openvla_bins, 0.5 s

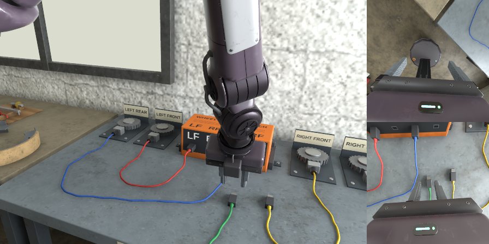R 114 129 614, 11 69 72, 96 13 -26, 34. L -492 -2 463, -1 93 38, 97 -8 22, 110. Base. Camera 1242, 1 -92 -38

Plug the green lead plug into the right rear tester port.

130 160 141 128 128 128 78 128 128 128 128 128 128 255 128 128 128
